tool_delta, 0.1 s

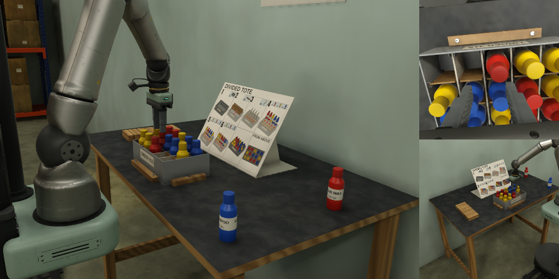R -165 321 1225, 0 100 0, -51 0 86, 42. Base. Camera 482, 0 28 96, 100 -1 0

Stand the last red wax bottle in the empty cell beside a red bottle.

R477463473500499502500 B500500500
